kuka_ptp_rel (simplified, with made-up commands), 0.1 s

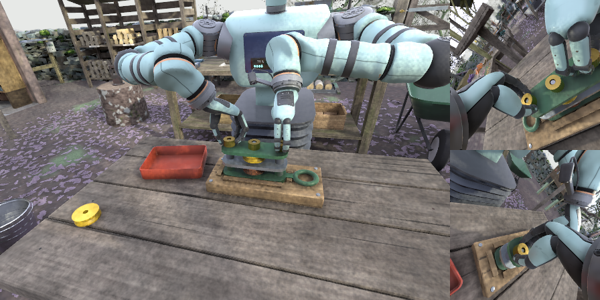R joints 79 47 -58 91 142 -94 -35, 468 -63 122, 0 0 -100, -50 86 0, 22, tips 14 23 104, 18 57 105, 3 58 105. L joints 82 42 -65 122 93 -130 144, 468 57 122, 0 1 -100, -99 -15 0, 22, tips 13 -22 105, 19 -57 105, 3 -57 105. Torso joints 211. Base. Camera 932 80 377, -82 -27 -50, -28 96 -7

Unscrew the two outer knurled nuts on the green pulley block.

R: PTP_REL {A1 -0.90, A2 2.98, A3 -0.37, A4 5.32, A5 -8.24, A6 8.28, A7 9.86}
R: GRIP(23.5)
R: SET_thumb({thumb_x 0.0, thumb_y -1.0, thumb_z 0.1})
R: SET_index({index_x -0.1, index_y 1.3, index_z 0.0})
R: SET_middle({middle_x 0.0, middle_y 0.9, middle_z 0.0})
L: PTP_REL {A1 -4.46, A2 1.46, A3 4.67, A4 0.75, A5 -4.54, A6 9.07, A7 -18.29}
L: GRIP(23.7)
L: SET_thumb({thumb_x -0.2, thumb_y 1.4, thumb_z -0.5})
L: SET_index({index_x 0.1, index_y -1.2, index_z 0.0})
L: SET_middle({middle_x 0.0, middle_y -1.2, middle_z -0.1})
